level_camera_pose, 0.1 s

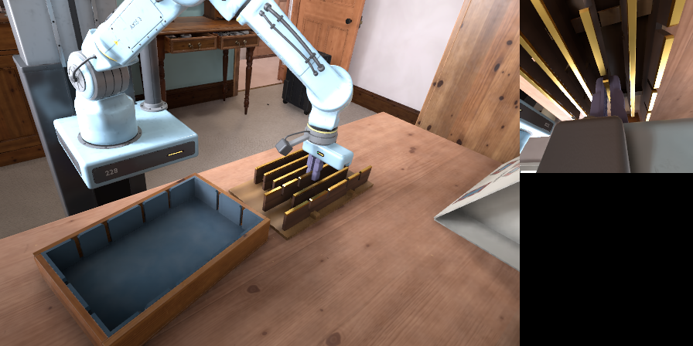R 157 405 614, 0 100 0, 66 0 -75, 5. Camera 460, 5 56 83, 100 -9 0
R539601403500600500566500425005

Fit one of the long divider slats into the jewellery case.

R539594403500600500566500425000
